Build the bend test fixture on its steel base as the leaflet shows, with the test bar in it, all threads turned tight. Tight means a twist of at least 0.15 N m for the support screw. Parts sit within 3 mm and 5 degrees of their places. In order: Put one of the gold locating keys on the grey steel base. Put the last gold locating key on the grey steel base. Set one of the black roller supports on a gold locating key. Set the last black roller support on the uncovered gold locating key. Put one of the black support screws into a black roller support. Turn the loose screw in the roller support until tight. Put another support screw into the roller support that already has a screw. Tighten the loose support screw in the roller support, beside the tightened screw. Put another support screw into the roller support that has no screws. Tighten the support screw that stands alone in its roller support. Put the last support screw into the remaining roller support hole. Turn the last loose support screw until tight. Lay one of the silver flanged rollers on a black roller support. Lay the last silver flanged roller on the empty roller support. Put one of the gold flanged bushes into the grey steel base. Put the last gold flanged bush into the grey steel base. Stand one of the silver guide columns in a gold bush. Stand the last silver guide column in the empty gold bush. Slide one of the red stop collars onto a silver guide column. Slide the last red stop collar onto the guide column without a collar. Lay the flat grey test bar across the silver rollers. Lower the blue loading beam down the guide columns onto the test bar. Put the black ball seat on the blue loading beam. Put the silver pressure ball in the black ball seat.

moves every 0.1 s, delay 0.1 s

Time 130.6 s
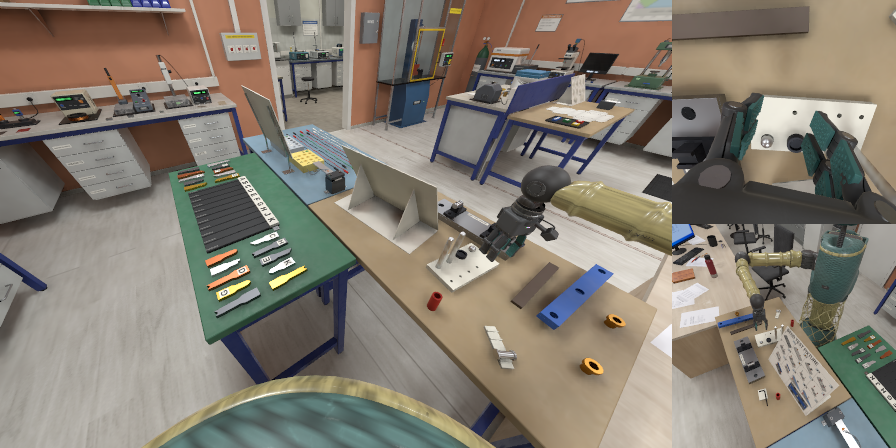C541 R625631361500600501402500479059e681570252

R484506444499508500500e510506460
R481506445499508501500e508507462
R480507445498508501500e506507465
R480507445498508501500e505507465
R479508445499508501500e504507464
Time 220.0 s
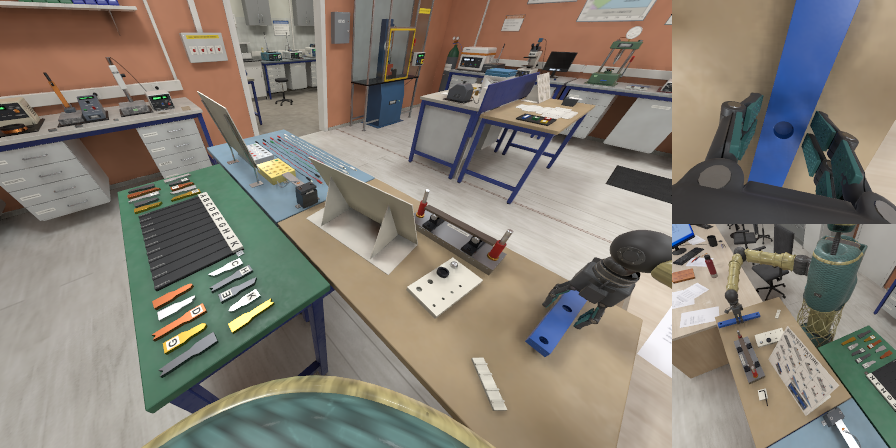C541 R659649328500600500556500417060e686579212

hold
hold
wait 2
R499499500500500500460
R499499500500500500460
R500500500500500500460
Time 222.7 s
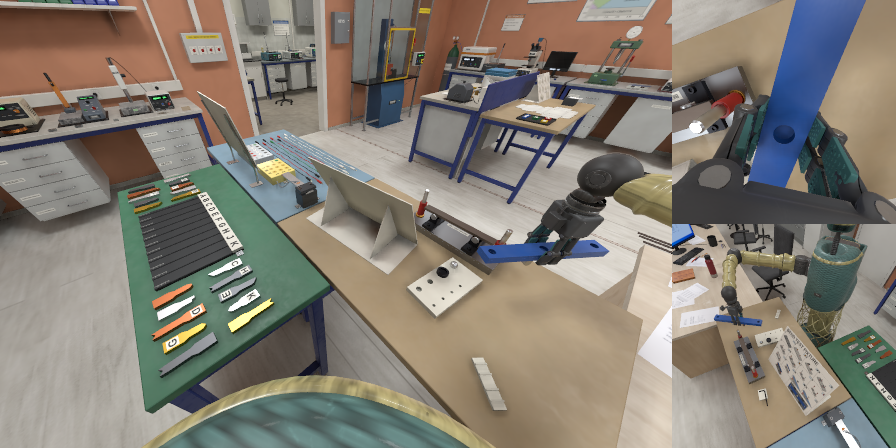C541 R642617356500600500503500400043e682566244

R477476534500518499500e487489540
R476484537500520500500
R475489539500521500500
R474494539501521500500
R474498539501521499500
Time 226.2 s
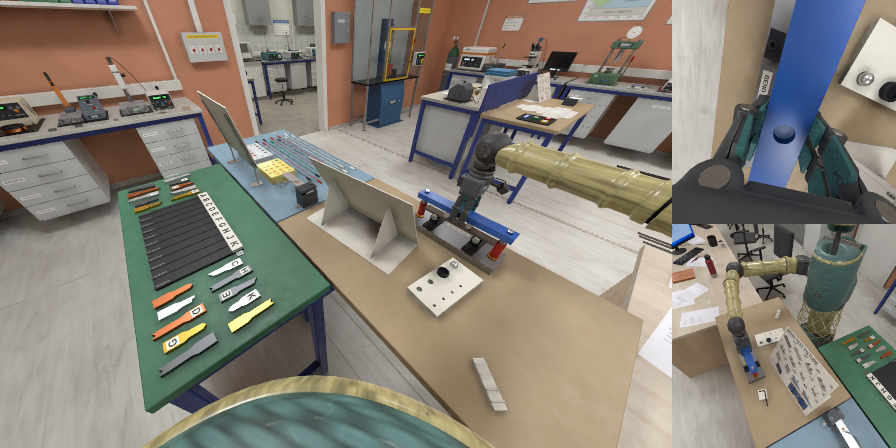C541 R612625404500600500422500437043e659563294

R499501499
R499501500
hold
hold
R499496500
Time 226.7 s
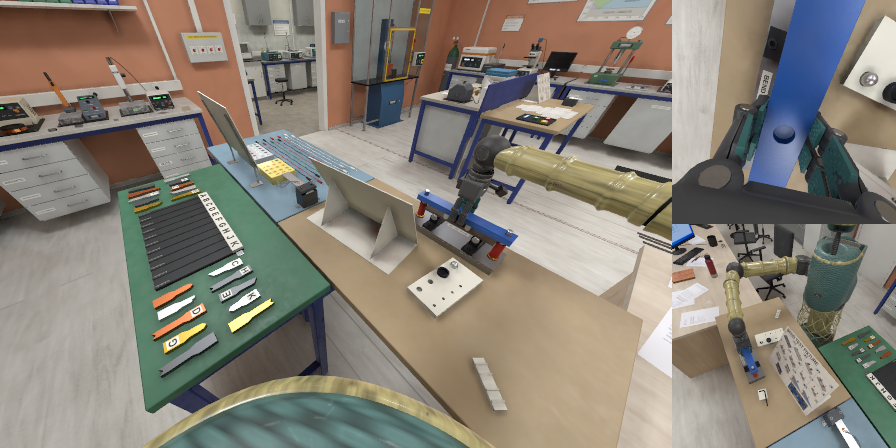C541 R613626405500600500422500437043e659564294

hold
hold
hold
R499500499500500500517
hold
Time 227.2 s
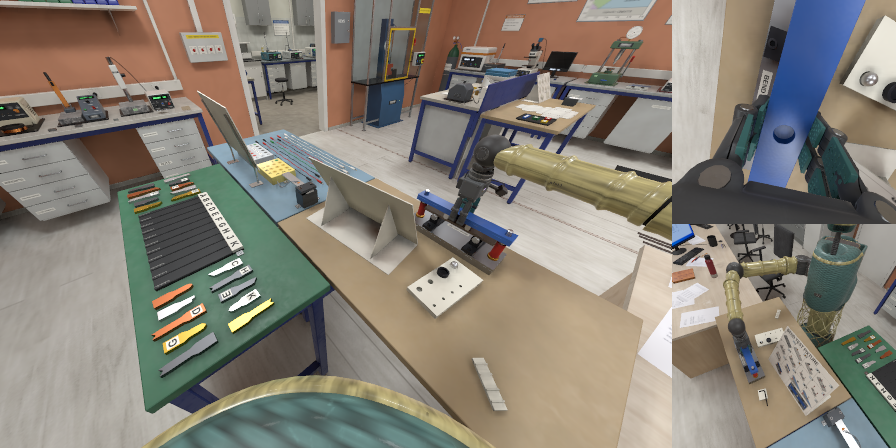C541 R612626405500600500422500437043e659564294

hold
R500500500
hold
hold
R499487500
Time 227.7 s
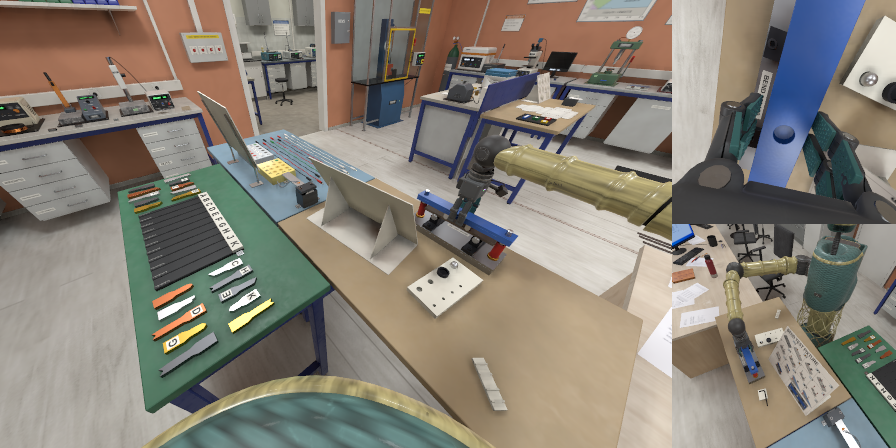C541 R613626405500600500422500437061e659564294

R499474499
R498468496500496499500
R496471491500491499500
R493481484500482500500
R491493476500472500500
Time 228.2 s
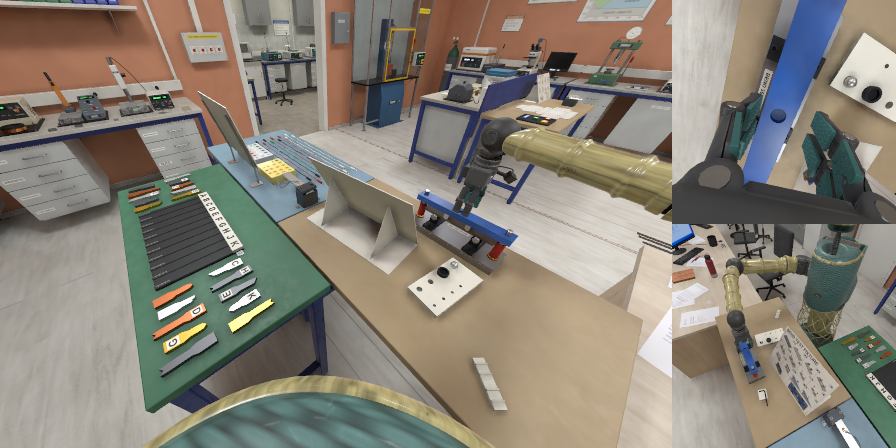C541 R611613401500600501432501426061e661558291

R489499471500467500500e512505484
R487500469499465500500e512507484
R487504468499464500500
R487509469499464500500
R487522469499465501500
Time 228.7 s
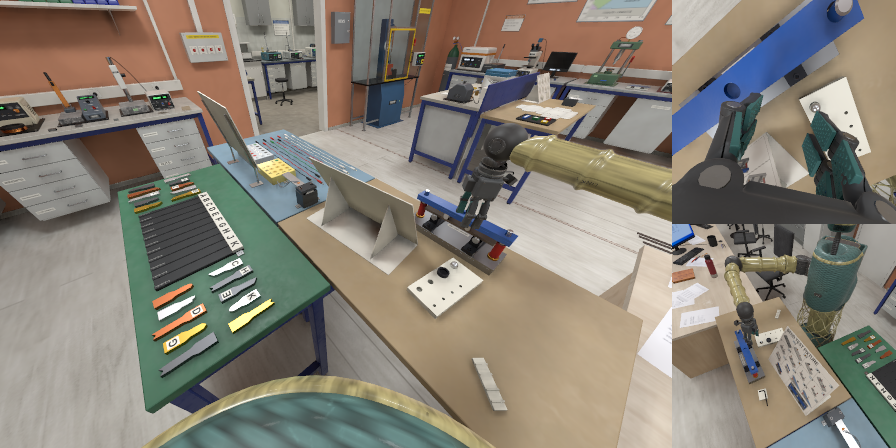C541 R604615384501600501492501400061e667560282

R488536470499466501500
R489545472499468500500e510524488
R490545475500471500500
R492538480500477500500
R494526485499484500500
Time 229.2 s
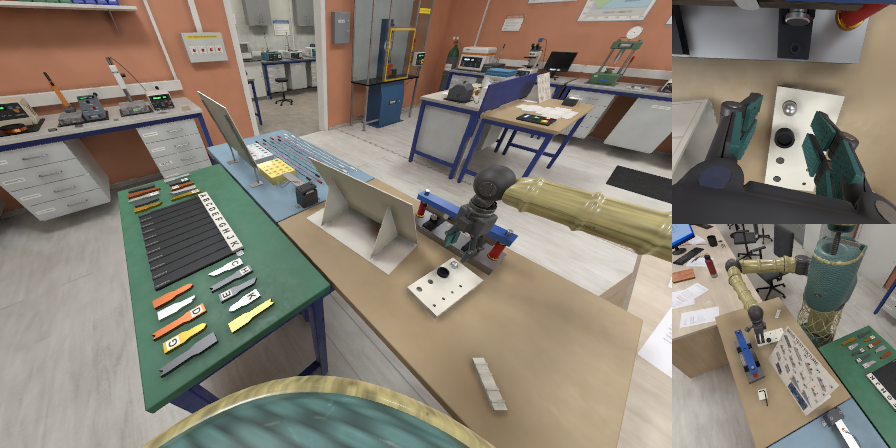C541 R599635371500600501544501410061e671569276

R496513492499492501500
R498504498
R499500500500500500500
hold
R498499499500500500490
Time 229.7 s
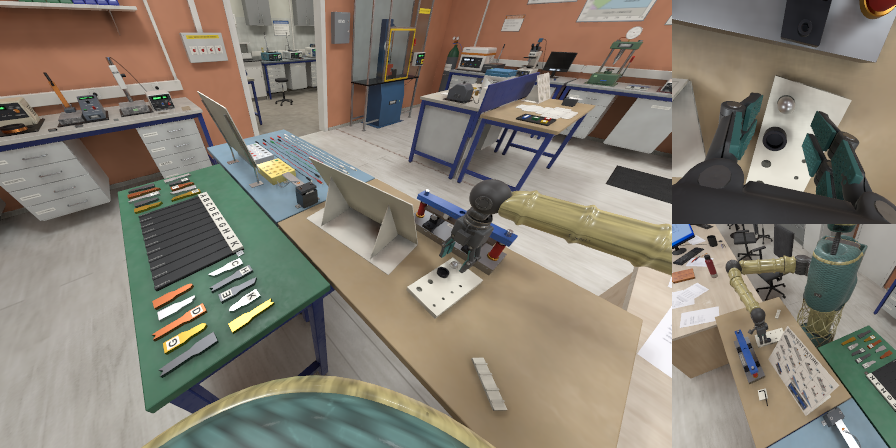C541 R598640368500600500554500416061e672572274

R491501495
R484503490
R479506487
R480508487500501500500
R487513492
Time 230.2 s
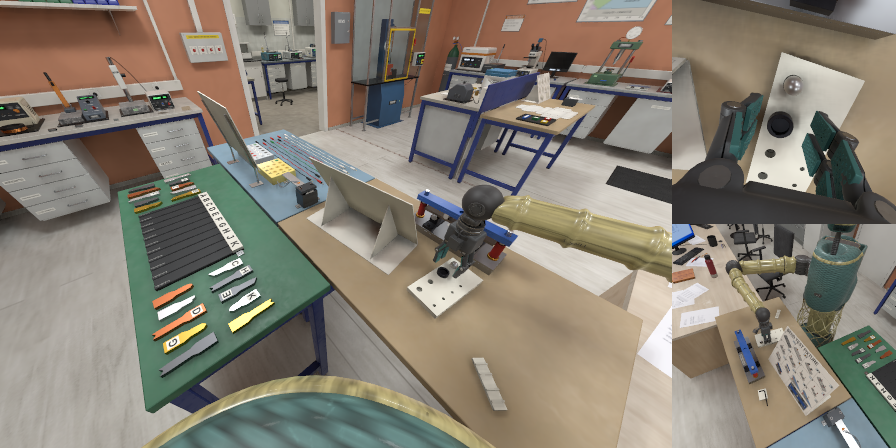C541 R591642363500600501554500416054e672572275

R494516497e499510503
R499511500
R500504500
hold
hold
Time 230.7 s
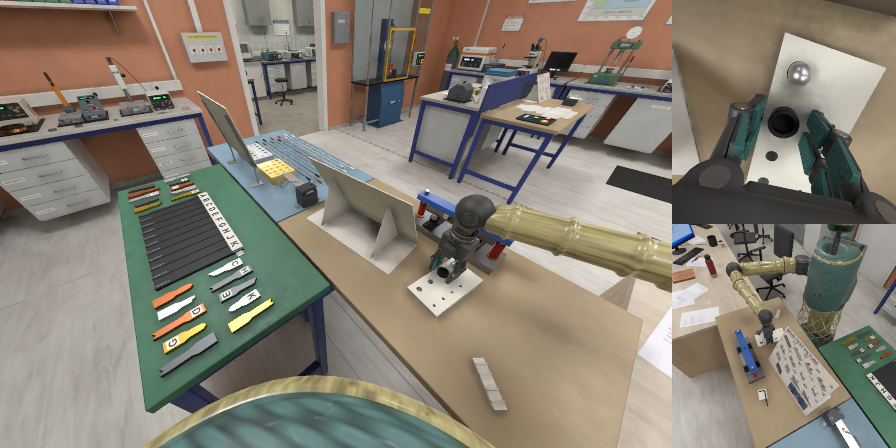C541 R589647362500600500553500415051e672575276

R500499500500500500460
R500499500500500500460
R500500500500500500460
R499500500500500500466
hold
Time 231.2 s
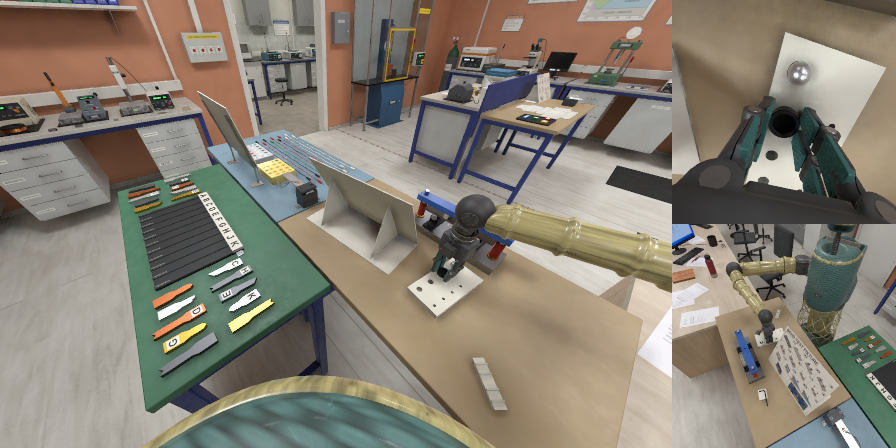C541 R589647362500600500553500415033e672575276

hold
R501487501
R503473505
R509465515
R516465526e495487507
R522465534e494489509
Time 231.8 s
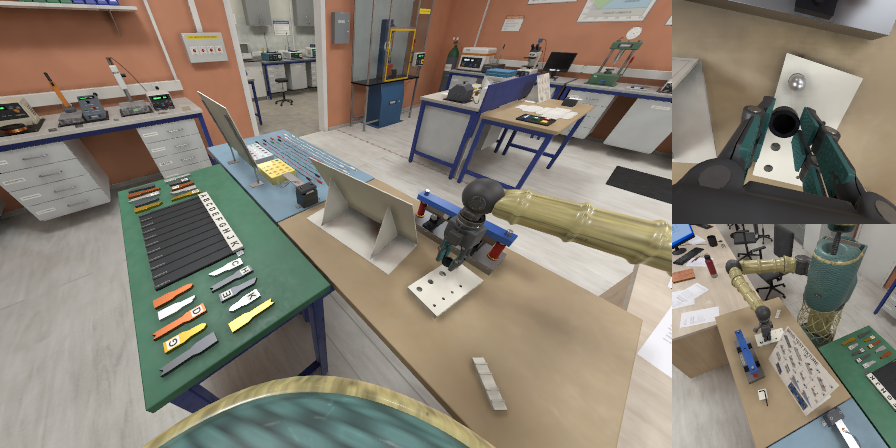C541 R592635367500600501553501415033e671570276

R524465537e493487510
R524464537e491487513
R524465537
R525470539
R526477541
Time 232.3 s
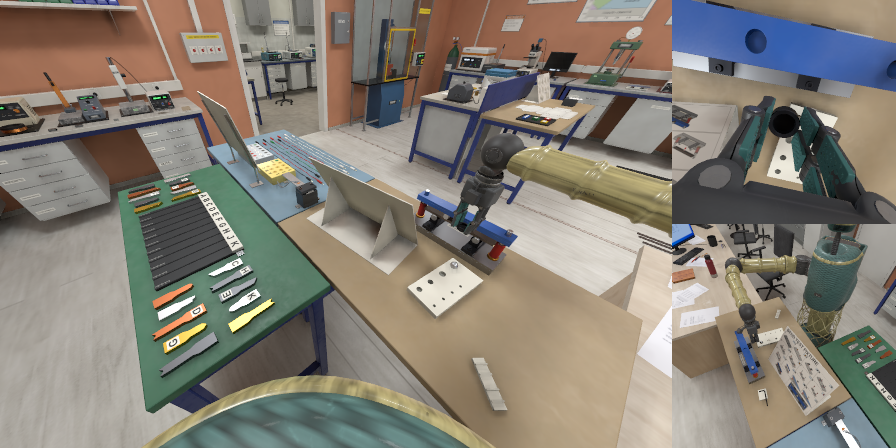C541 R607615389499600500553500415033e666562284

R528488543
R529497543e485502523
R524504536
R517506525
R508504513
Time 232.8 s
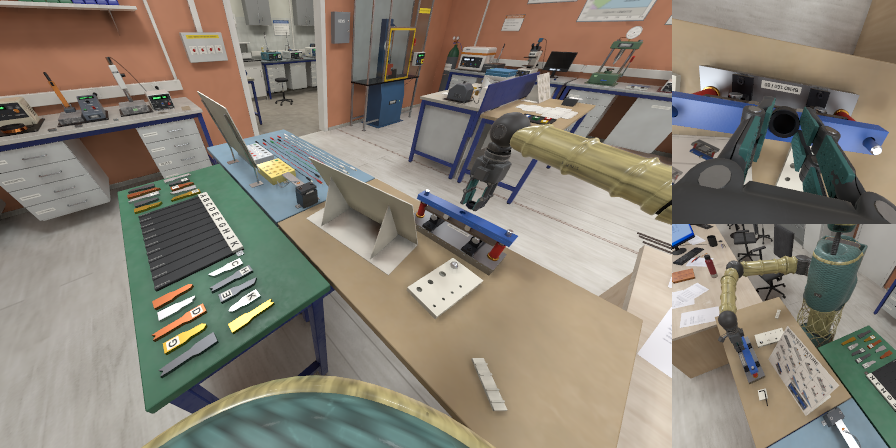C541 R620613407499600499553500415033e659562294

hold
hold
hold
R490500493
R480500487
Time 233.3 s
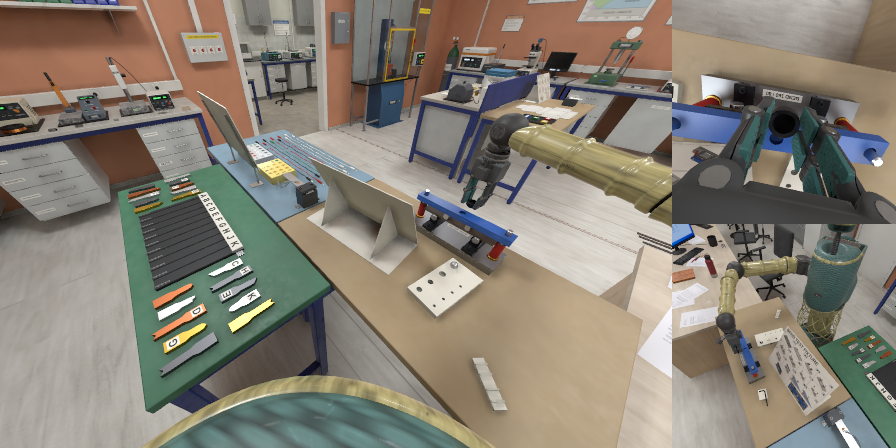C541 R619614409499600500553501415033e658562295

R479501487
R483503490
R491504494499500500500
hold
hold
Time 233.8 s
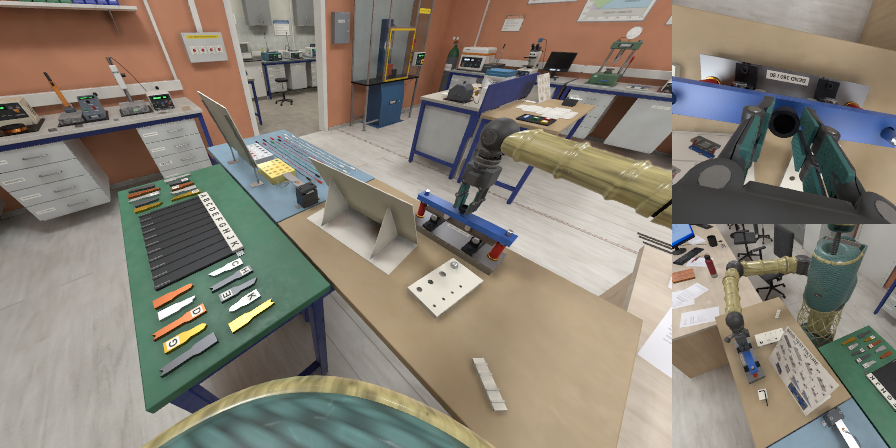C541 R613615404500600500553500415033e659562294

hold
hold
R499500500
R499502500
hold
R500501500
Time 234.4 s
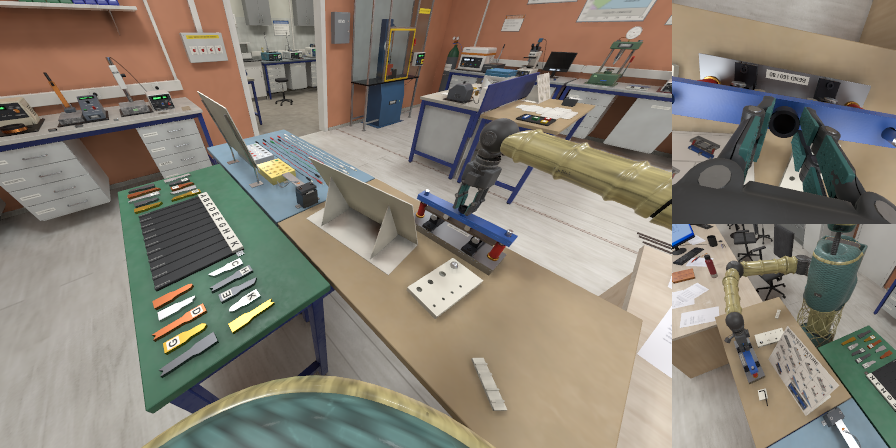C541 R612616404500600500553500415033e659562294

R500501500
hold
R499501500
R499501500
R500501500
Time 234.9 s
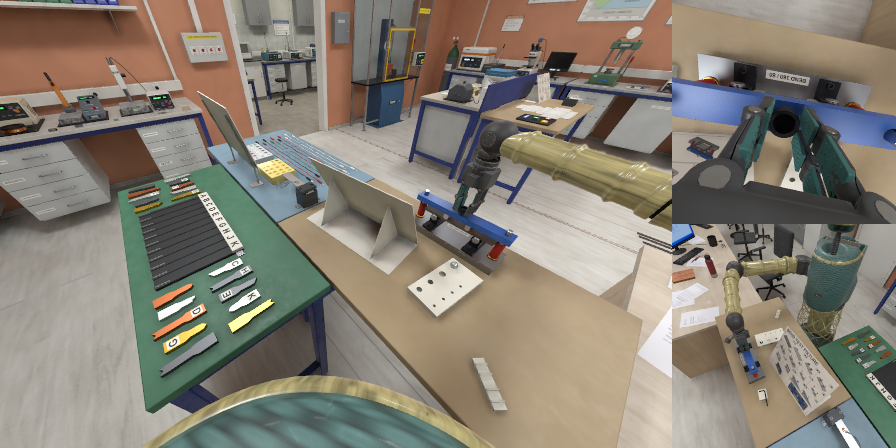C541 R613617404500600500553500415033e659563294

R500501500
R499503500
R499504500
hold
R500499500
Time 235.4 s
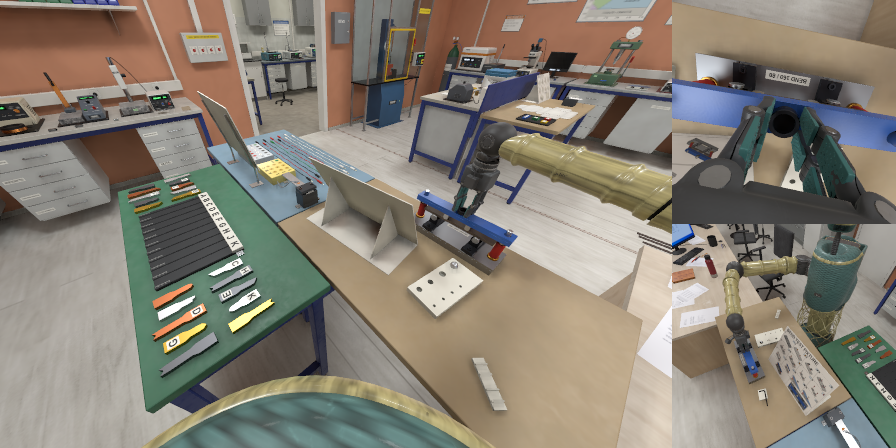C541 R613618404500600500553500415033e659563294

hold
hold
hold
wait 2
R499500500500500500517
hold
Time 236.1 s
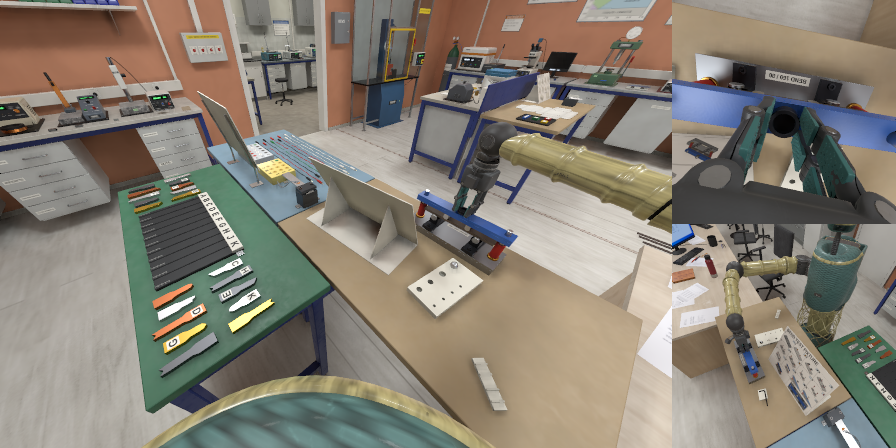C541 R613618404500600500553500415034e659563294

hold
hold
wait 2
R499488498
R498478494
R493481482
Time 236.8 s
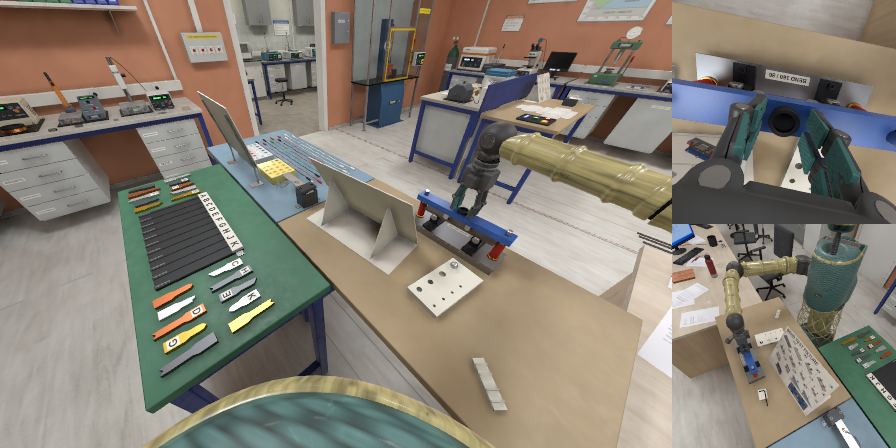C541 R612615404500600500553500415050e659561293

R489492469
R487503462
R487513459
R487527462e515513479
R487538466e514521482
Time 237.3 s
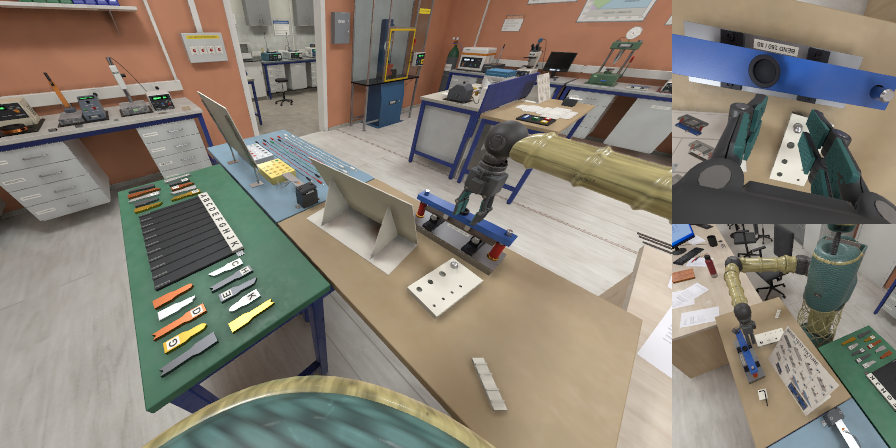C541 R606615386500600501553500415050e667562281

R489544469
R490542470
R491534476
R493524482
R496512491
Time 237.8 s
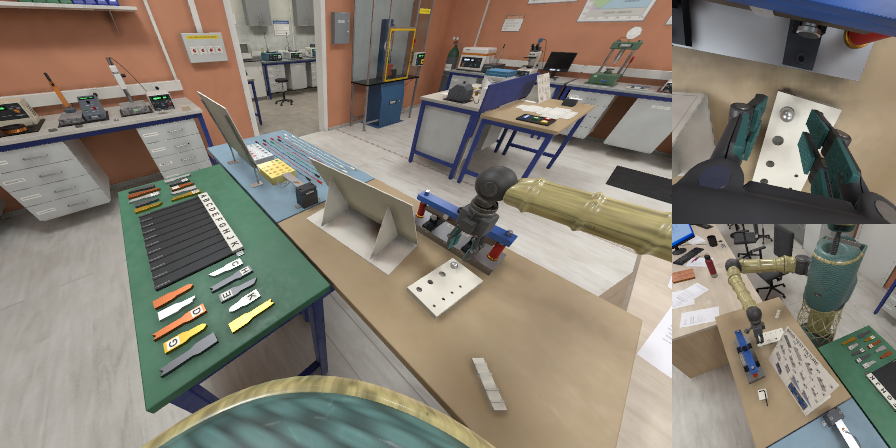C541 R601635372500600500553500415050e672570275

hold
hold
hold
R500509500500500500488
R500518499
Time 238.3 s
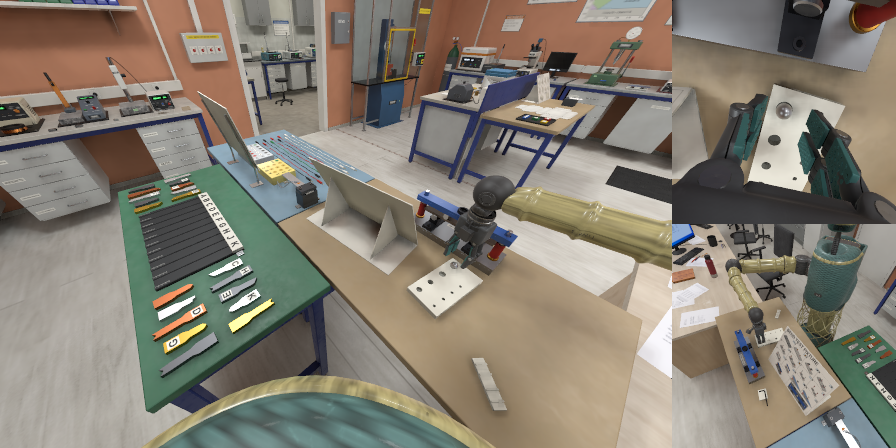C541 R601639370500600500553500415050e673571274

R500521499
R499518500
R499510500
hold
hold
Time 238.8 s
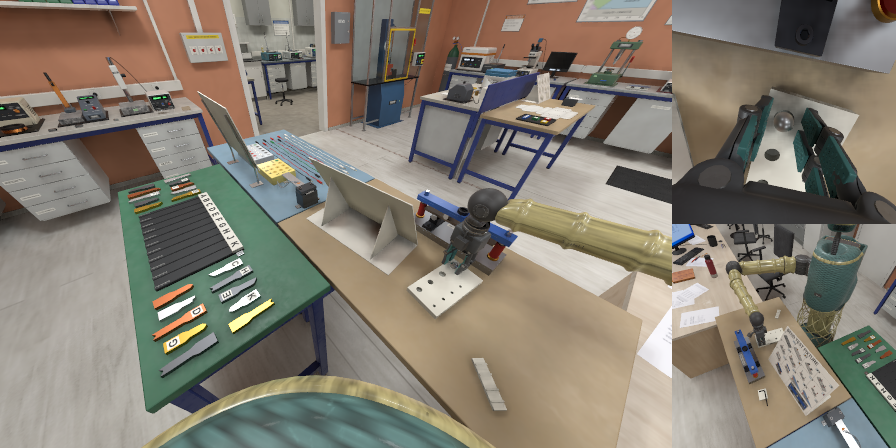C541 R601647369500600500553500415038e672574275

R499499500500500500462
hold
hold
R500500500
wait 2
R500486501e501498498
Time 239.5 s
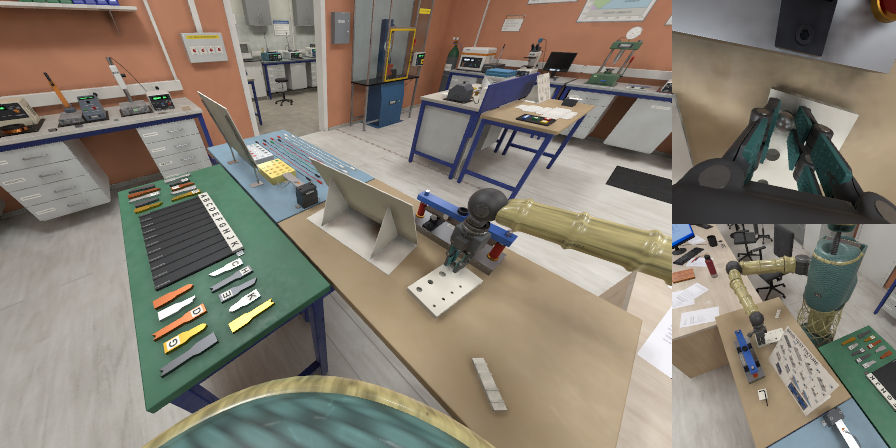C541 R601647369500600500553500415021e672574275

R502471505e500492499
R505459514e496484505
R508454523e493480510
R510452528e491481513
R512453530
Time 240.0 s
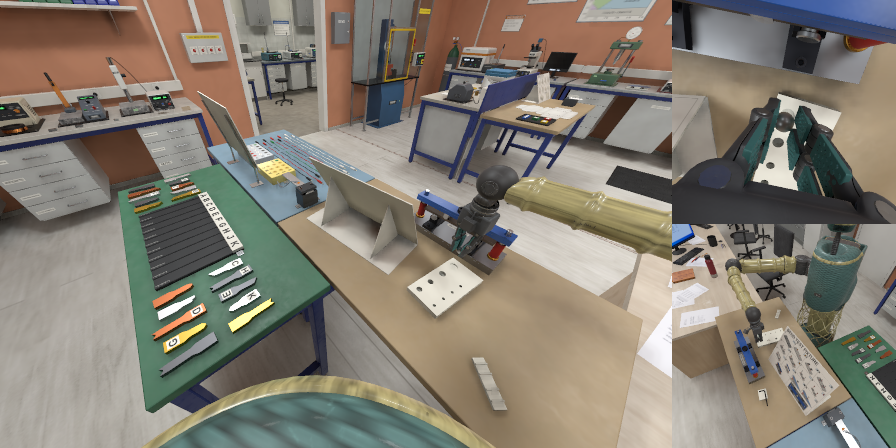C541 R604628377500600500553500415021e670566278

R513457532
R514462535
R516477541
R518492545e482499528
R516502540
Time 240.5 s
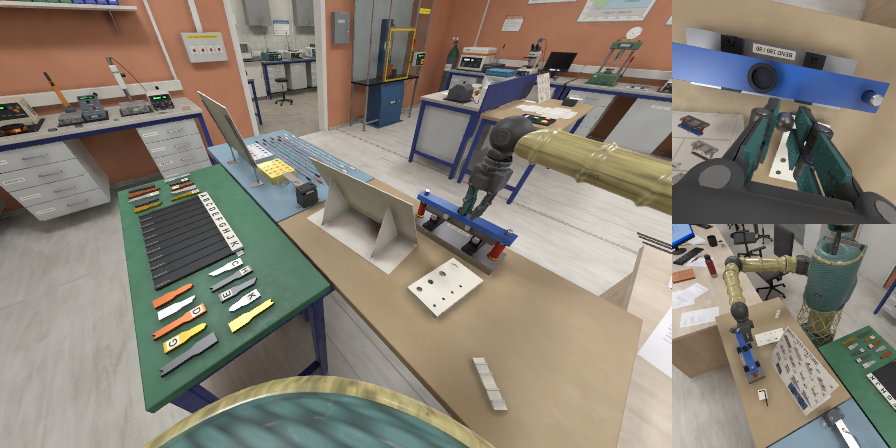C541 R611610394499600499553500415021e664559287

R512506529
R506504514
R501501504
hold
hold
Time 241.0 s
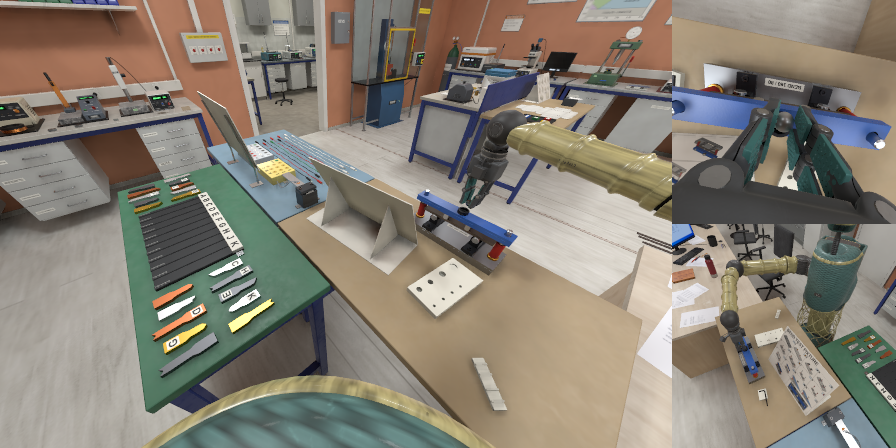C541 R616611407500600500553500415021e658560295

R500500500
hold
R497500498
R491501495
R489503493
